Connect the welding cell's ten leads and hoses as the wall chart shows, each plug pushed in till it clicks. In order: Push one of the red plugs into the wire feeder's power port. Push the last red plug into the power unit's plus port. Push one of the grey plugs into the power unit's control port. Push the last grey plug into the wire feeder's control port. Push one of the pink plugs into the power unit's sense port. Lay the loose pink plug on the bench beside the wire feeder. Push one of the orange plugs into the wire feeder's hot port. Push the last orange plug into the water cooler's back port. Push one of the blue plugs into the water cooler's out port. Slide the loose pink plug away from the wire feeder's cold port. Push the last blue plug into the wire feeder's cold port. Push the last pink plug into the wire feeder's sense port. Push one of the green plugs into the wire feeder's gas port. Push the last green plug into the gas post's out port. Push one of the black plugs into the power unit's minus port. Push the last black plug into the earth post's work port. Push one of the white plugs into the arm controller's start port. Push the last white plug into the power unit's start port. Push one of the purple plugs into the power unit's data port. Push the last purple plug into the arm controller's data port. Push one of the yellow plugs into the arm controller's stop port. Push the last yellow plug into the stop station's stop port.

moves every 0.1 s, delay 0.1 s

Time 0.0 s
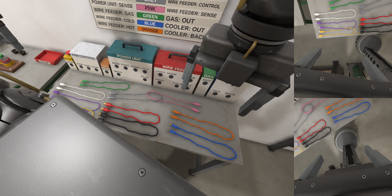C554 R534557288500600500584500446110e586476251 L386562347500600500584500446110e381485285 E533554

hold
R500498500 L500498500
R500492500e500492500 L500492500e500492500
R500484500e500483500 L500484500e500483500
R501477499e500477499 L500476499e500477500
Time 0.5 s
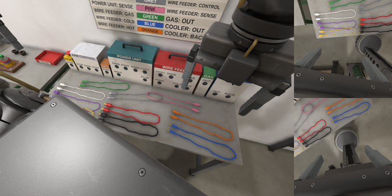C555 R533556288500600500584500446110e586477250 L386562347500600500584500446110e382486284 E533554

R501472499e499475497 L501472499e502475499
R500472499e499476498 L501472500e502475499
R500477500e500478500 L500477500e501477500
R500479500e500479501 L500479500e500479500
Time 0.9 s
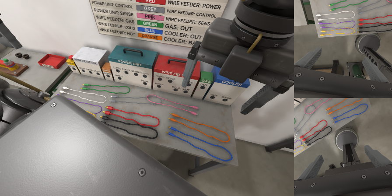C554 R533555288500600500584500446110e586477250 L386560347500600500584500446110e382485285 E533554

R500479500e500479500 L500479500e500479500
R500479500e500479500 L500479500e500479500
R500480500e500479501 L500480499e499479500
R501483499e501480503 L500482499e497481501
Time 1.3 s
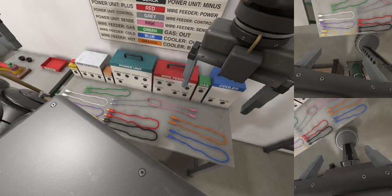C554 R533555288500600500584500446110e586476250 L386560347500600500584500446110e382484284 E533554

R501489499e502485504 L500488500e496486501
hold
hold
hold
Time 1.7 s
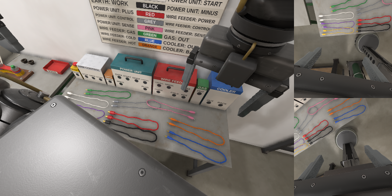C554 R534557288500600500584500446110e586477251 L386562347500600500584500446110e381485285 E533554

hold
L501499499
B500500501
B500500507
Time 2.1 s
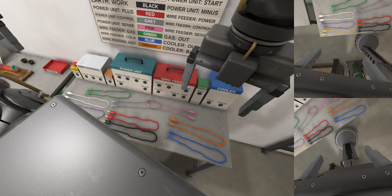C554 R534557288500600500584500446110e586477251 L386562347500600500584500446110e381485285 E533554

B500500515
B500500524
R498500500 L498500499 B500500532
B500500540
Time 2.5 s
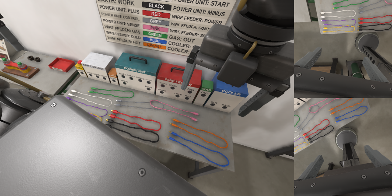C554 R534557288500600500584500446110e586477249 L386562347500600500584500446110e382485286 E533554

B500500548
L499500499 B500500555
R500499500 B500500561
B500500567
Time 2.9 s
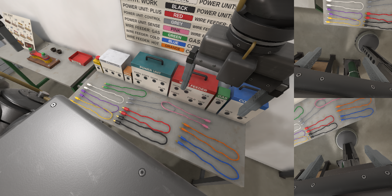C554 R533557288500600500584500446110e587477249 L386562347500600500584500446110e383485287 E533554

L499500499 B500500572
R499500500 B500500577
B500500580
L500499499 B500500583
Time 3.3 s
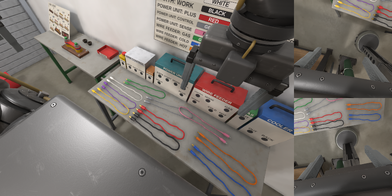C554 R533557288500600500584500446110e586477251 L386562347500600500584500446110e381485284 E533554

B500500585
B500500586
B500500587
B500500587
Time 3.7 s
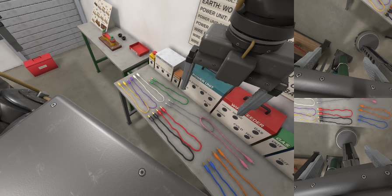C554 R533557288500600500584500446110e586477251 L386562347500600500584500446110e381485284 E533554

B500500585
B500500584
B500500580
B500500577
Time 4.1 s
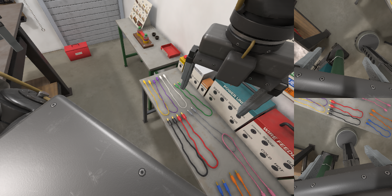C554 R533557288500600500584500446110e586477251 L386562347500600500584500446110e381485284 E533554

R501500499 B500500572
B500500566
B500500560
B500500554
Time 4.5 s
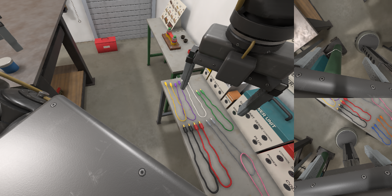C554 R533557288500600500584500446110e586477251 L386562347500600500584500446110e381485284 E533554

B500500547
L501500500 B500500538
L502499500 B500500531
R502500499 L502499501 B500500523
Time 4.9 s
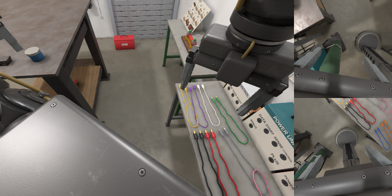C554 R533557288500600500584500446110e586477250 L386562347500600500584500446110e382485285 E533554

B500500515
L502500501
B507500501
B519500499
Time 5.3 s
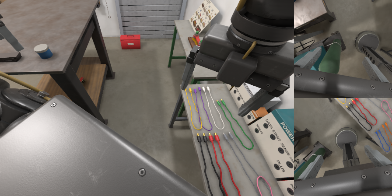C554 R534557288500600500584500446110e586477251 L386562347500600500584500446110e381485285 E533554

B533500500
B545500500
B555500500
B562500499
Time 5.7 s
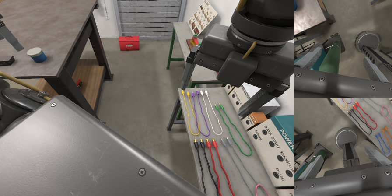C554 R534557288500600500584500446110e587477252 L386562348500600500584500446110e382485285 E533554

B564500500
B564500500
B561500500
B554500500
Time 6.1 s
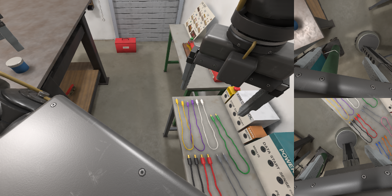C555 R533557288500600500584500446110e584477248 L386562347500600500584500446110e379485282 E533554

B544500500
B533500500
B519500500
B507500498
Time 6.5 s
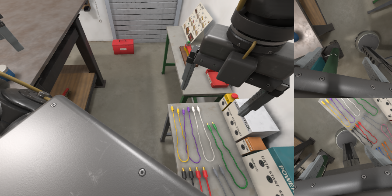C555 R533557288500600499584500446110e585477249 L386562347500600499584500446110e380485283 E533554

B500500492
B499500482
B499500471
L504500503 B500500460
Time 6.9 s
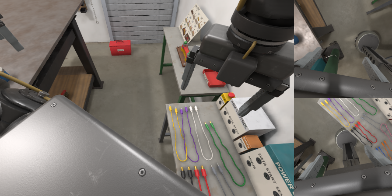C554 R534557288500600500584500446110e587477253 L386562348500600500584500446110e382485285 E533554

R505501504 B500500451
L504500503 B500500442
B500500436
R500499496 B500500430
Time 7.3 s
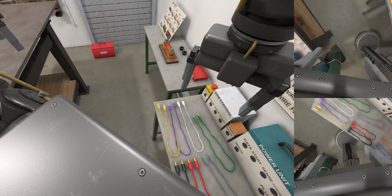C555 R534557288500600500584500446110e585477252 L386562348500600499584500446110e380485281 E533554

L500499497 B500500424
B500500419
B500500417
L502500502 B500500415
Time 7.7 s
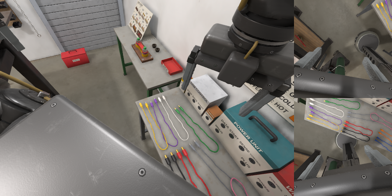C554 R534557288500600500584500446110e586477254 L387562348500600500584500446110e380485282 E533554

B500500416
B500500417
B500500420
B500500425
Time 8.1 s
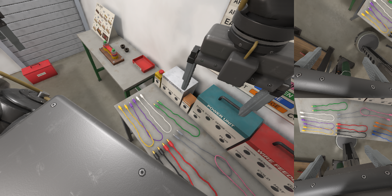C554 R534557288500600500584500446110e585477253 L387562348500600500584500446110e380485282 E533554

B500500429
L499500500 B500500437
B500500445
B500500453
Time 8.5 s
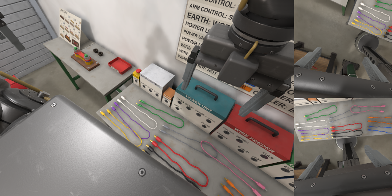C554 R534557288500600500584500446110e585477252 L387562348500600500584500446110e380485283 E533554

L499500498 B500500463
R499500499 B500500473
L498500499 B500500483
R498500500 L498500499
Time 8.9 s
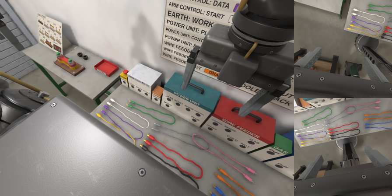C554 R534557288500600500584500446110e586477251 L386562348500600500584500446110e381485284 E533554

hold
hold
hold
hold
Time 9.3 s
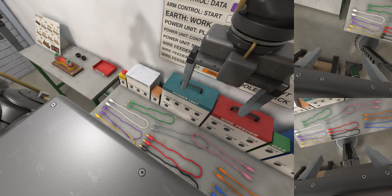C554 R534557288500600500584500446110e586477251 L386562347500600500584500446110e381485285 E533554

hold
R501500500
hold
hold
hold
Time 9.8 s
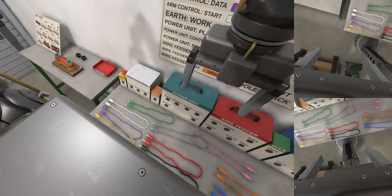C554 R534557288500600500584500446110e586477251 L386562347500600500584500446110e381485285 E533554

L501501500
L503504503500502500500
L506511508500504500500
L510519514500507501500
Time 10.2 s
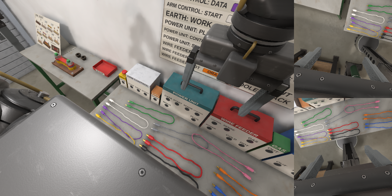C554 R534557288500600500584500446110e586477251 L387563348500600500583500445110e381486285 E533554

L515527519500509501500e491518525
L521535523501512500500e488525531
L527542526502513498500e488531535
L534547526503515497500e489536539
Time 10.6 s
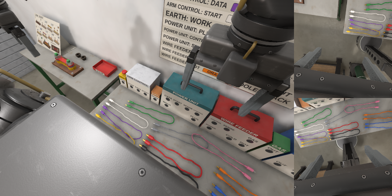C554 R534557288500600500584500446110e586477251 L394575356500600500574501433110e377495299 E533554

L541551525504516496500e489543540
L547552523505515495500e490548540
L554553520506514492500e492556539
L559552516507513490500e493560534
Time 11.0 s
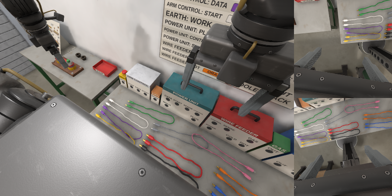C554 R534557288500600500584500446110e586477251 L409594365505600504560500420110e374509312 E533554

L561549512508511489500e496563530
L561543507508509487500e499563524
L561536503508506486500e501561518
L559531500508504486500
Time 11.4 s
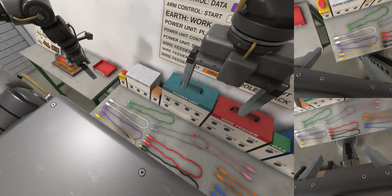C555 R534557288500600500584500446110e586477250 L433615371521597512547501412110e372535324 E533554

L554524499508502486500
L548518498507500487500e504552503
L541513497505498488500e506548501
L532510497504497490500e506542498
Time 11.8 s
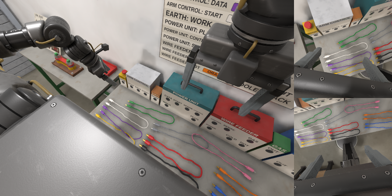C554 R534557288500600500584500446110e586477251 L455625371540589521544501410110e374558329 E533554

L525506498504497492500e505532497
L518504498503498494500e504523497
L511502498501499496500e502514498
hold
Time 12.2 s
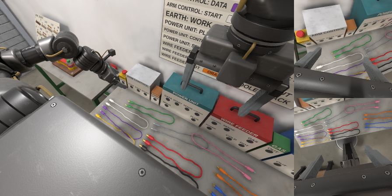C554 R534557288500600500584500446110e586477251 L467629370550583527547500412110e376574328 E533554

L501500500
hold
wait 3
R500500500500501501500
R499501501500503503500
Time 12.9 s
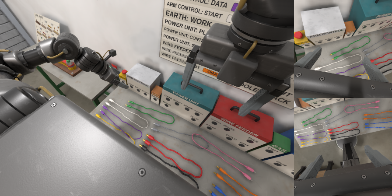C554 R534557288500600500584500446110e586477251 L467629370550582527547500412110e376574328 E533554

R498501501500506504500
R497501502500508506500
R496502503500510508500e519514509
R496502504499512509500e523519511
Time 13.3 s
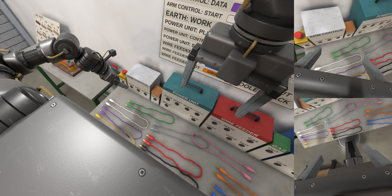C554 R533557289495600500579504439110e590479251 L467629370550582527547500412110e376574328 E533554

R497502504498515511500e526522510
R497502505498517512500e528525508
R497501506497520514500e531529508
R498501507496522515500e533533508
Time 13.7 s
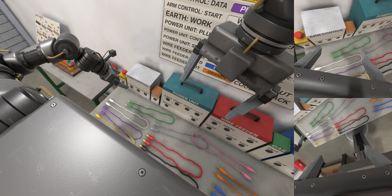C554 R531558291480598501564514424110e600488256 L467629370550582527547500412110e376574327 E533554

R500500509494525517500e535538506
R502501510492528518500e536543504
R505501512490530519500e536547502
R508501513488531520500e536550499
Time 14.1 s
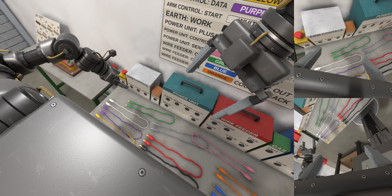C554 R531558294458591504529517406110e614503258 L467629370550582527547500412110e376574328 E533554

R512502514485534521500e535553495
R516503514482536522500e534558491
R521505515480537523500e532560486
R526508516478538524500e529562481
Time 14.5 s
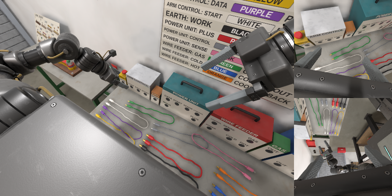C554 R535559300437577512479498402110e628525257 L467629370550582527547500412110e376574327 E533554

R531512515476538524500e527563476
R536516514473539525500e523563471
R541520512471540526500e520560465
R544524510470541526500e516557460
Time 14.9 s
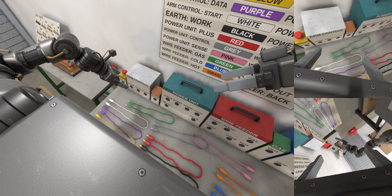C554 R550564307423557530438447442110e641556243 L467628370550582527547500412110e376574327 E533554

R547529506469540526500e512553456
R551534502469540527500e509549451
R553537498469540526500e505543450
R554540493469540526500e502538447
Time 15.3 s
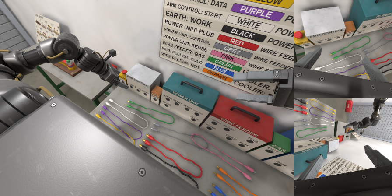C554 R567575310426547549446416501110e645573229 L467629370550582527547500412110e376574327 E533554

R553542487470539526500e500531446
R552543482471539525500e498525446 L500500500
R551543477472538524500e496519447
R549541473474537523500e495511448
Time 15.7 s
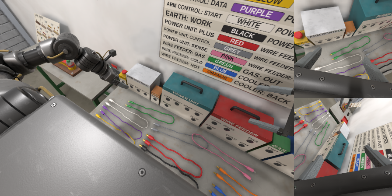C554 R590593305442548566497418557110e645586206 L467629370550582527547500412110e376574328 E533554

R547540470476536521500e494506450
R544537467478535519500e494501454
R541534465479534518500e494497457
R538531464481533516500e495492461
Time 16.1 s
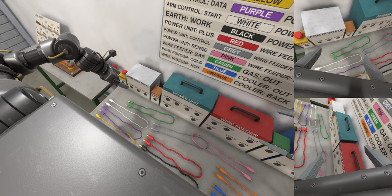C554 R612611291465559573559453566110e642589181 L467629370550582527547500412110e376575328 E533554

R534527465484531514500e495490465
R531524465485529512500e495489469
R528519467487526511500e496488474
R525516469489525509500e496487477
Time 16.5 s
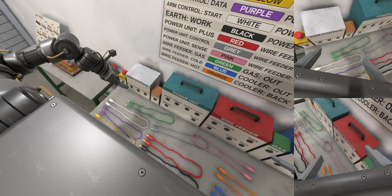C554 R626622276483570569589481541110e640584168 L467629370550582527547500412110e376575328 E533554

R522513472491523507500e497486480
R519510475492520506500e498485484
R516508478493517505500e499487487
R514506481494515504500e499490490
